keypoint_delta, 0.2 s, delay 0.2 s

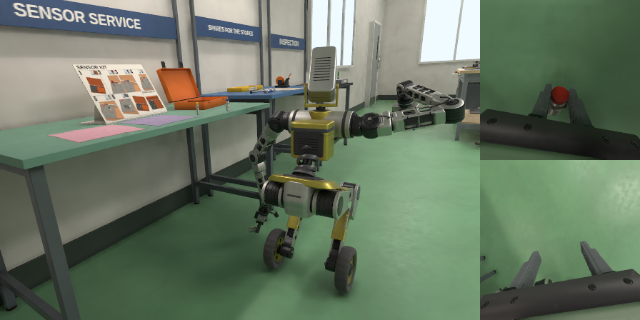R 832 307 1522, 21 95 21, 72 0 -70, 70. L 66 960 1710, -28 96 8, -26 1 -97, 29. Base. Camera 1011, -1 28 96, 100 5 0

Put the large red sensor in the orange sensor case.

R500500500 L501446499503500510498500491 B500500500
